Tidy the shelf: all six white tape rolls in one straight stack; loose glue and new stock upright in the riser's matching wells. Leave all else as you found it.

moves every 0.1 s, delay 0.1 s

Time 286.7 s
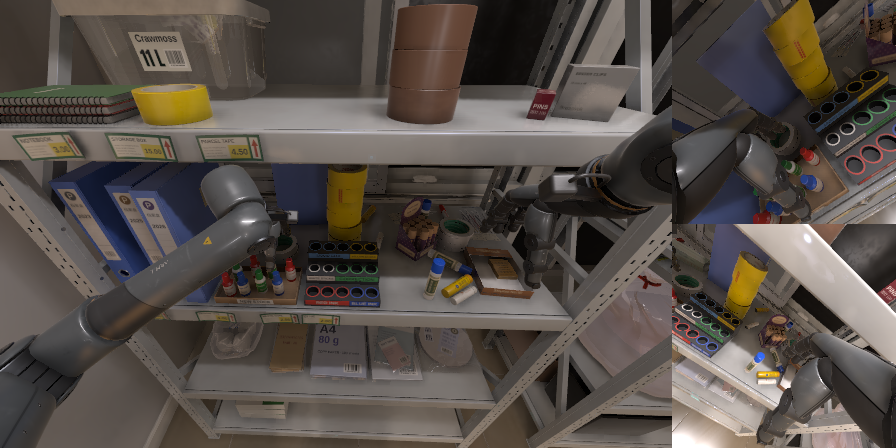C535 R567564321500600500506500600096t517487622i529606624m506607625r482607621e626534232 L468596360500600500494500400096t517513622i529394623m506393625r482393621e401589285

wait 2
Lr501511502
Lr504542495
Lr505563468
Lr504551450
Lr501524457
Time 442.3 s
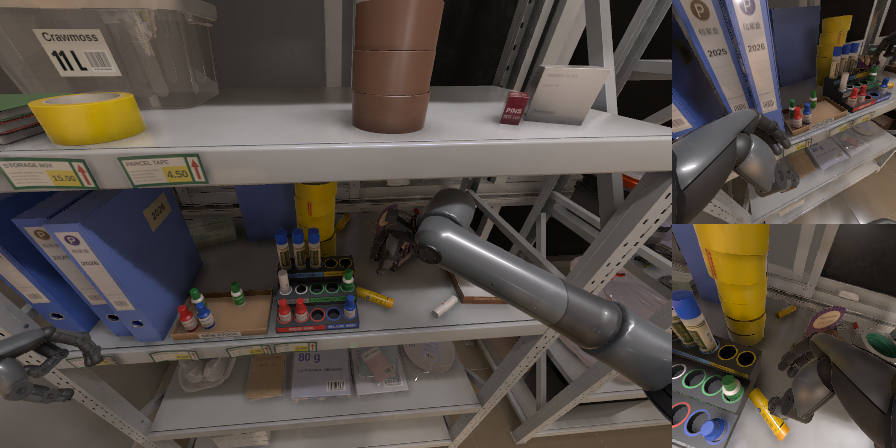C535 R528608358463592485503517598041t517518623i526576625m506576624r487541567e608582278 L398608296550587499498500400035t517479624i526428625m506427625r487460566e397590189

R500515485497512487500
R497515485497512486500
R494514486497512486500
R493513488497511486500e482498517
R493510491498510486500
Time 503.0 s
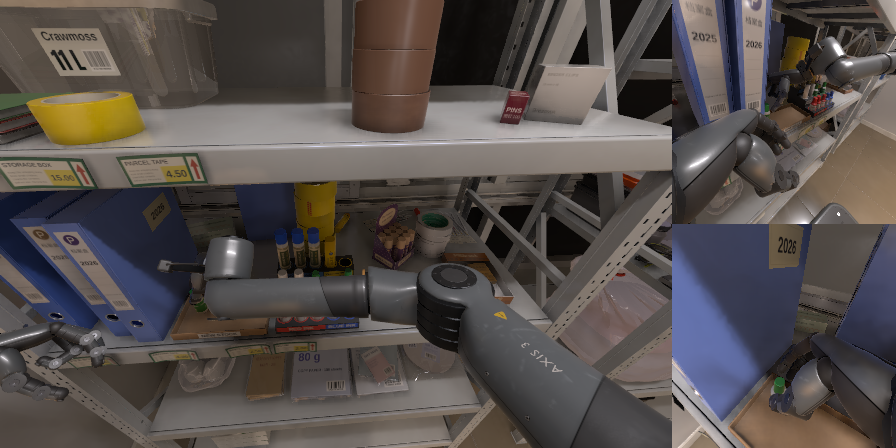C535 R422616345451586484471501596032t517522624i526571624m506571625r487540566e540573302 L398608296566571475464501407035t517479624i526428625m506427625r487460566e388593205

Rt500506500i500496500m500495500
Rm500495500
Rt500505500i500496500m500495500
Rt500504500i500496500m500495500
Rt500504500i500496500m500495500
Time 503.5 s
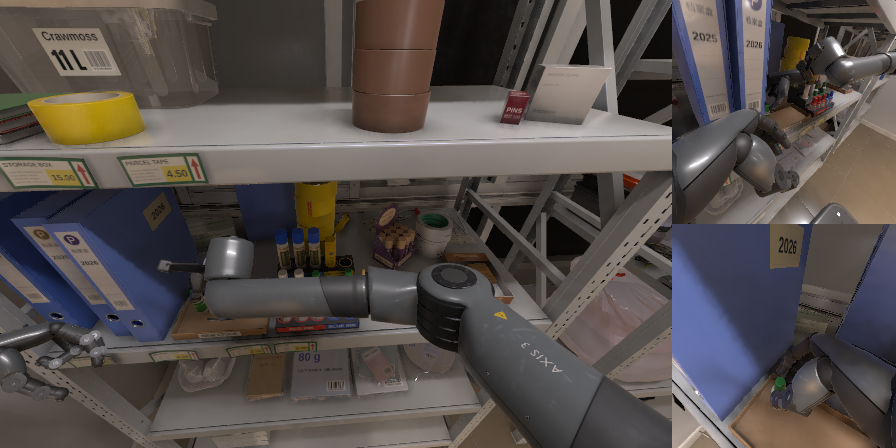C535 R422616345451586484471501596022t517528624i525567624m506566625r487540566e540573302 L398608296566571475464501407035t517479624i526428625m506427625r487460566e388593205

Rt500504500i500496500m500495500
Rt500505500i500496500m500495500
Rt500505500i500496500m500494500
Rt500500499i500499500m500497500
Rt500506498i500498499m500497498
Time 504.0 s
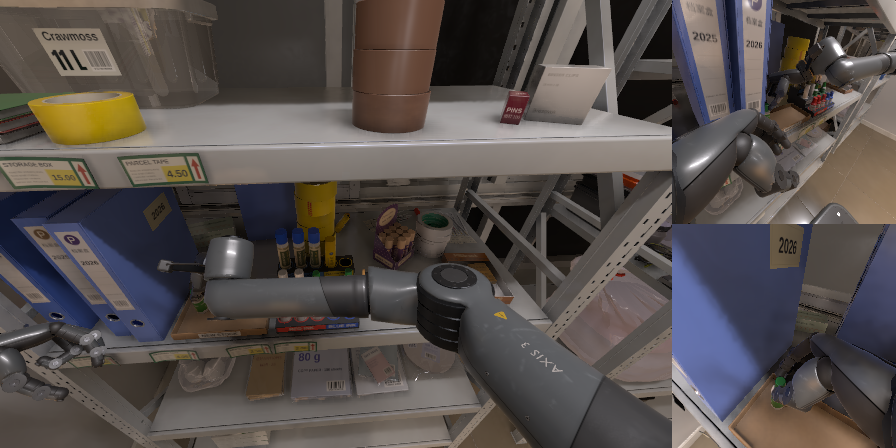C535 R422616346451586484471501596011t517533624i525562625m506559625r487540566e540573302 L398608296566571475464501407035t517479624i526428625m506427625r487460566e388593205

Rt501513496i500496499m500495497r500500497
R500499499t502518494i499493498m500493496
R500495499t502516495r500500497
R500489500i499492497m500491496r500500497
R500485500r500500497e500489503
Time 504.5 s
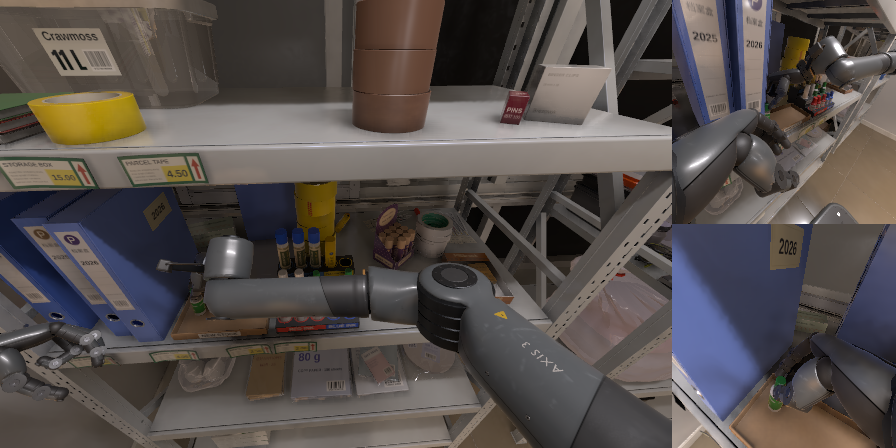C535 R422615345451586484471501596009t517535623i525562625m506559625r487540563e540572302 L398608296566571475464501407035t517479624i526428625m506427625r487460566e388593205

R500485500r500500497
R501490500
Rr500501497
hold
hold
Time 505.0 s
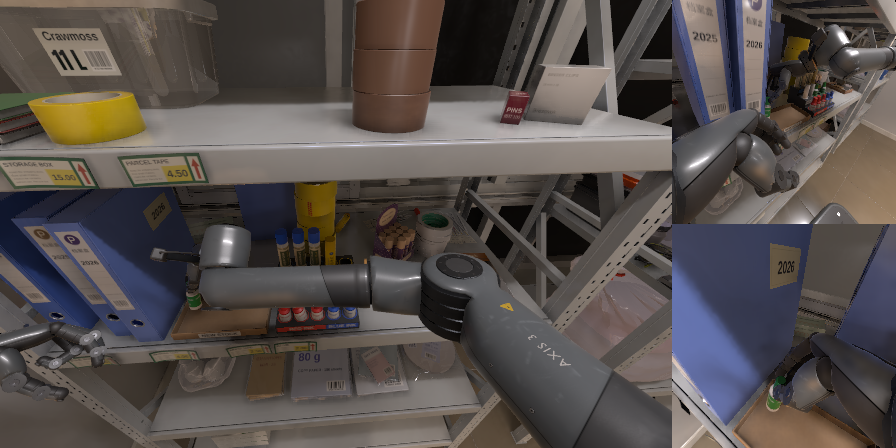C535 R422609345451586484471501596008t517535623i525562624m506558625r487541559e541569303 L398608296566571475464501407035t517479624i526428625m506427625r487460566e388593205

R508495497501502503500r500501498
R518490493503505507500
R531488488504508510500
R541488483505510511500
R546489480505511509500e549522492
